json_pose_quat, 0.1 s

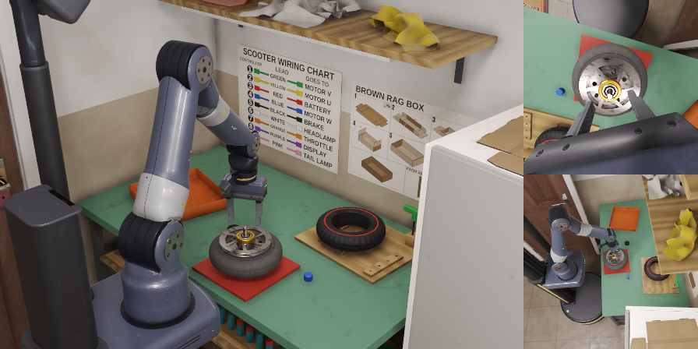R 421 106 159, 1 1 -100, -53 85 1, 62. Base. Camera -595 -1011 1060, 62 64 -45, 72 -70 -1
{"arm": {"position": [0.421, 0.106, 0.159], "rotation": [0.004, -0.275, 0.961, 0.004], "gripper": 0.062}, "base": [0.000, 0.000, 0.000]}

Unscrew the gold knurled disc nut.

{"arm": {"position": [0.419, 0.104, 0.156], "rotation": [0.003, -0.257, 0.966, 0.000]}}
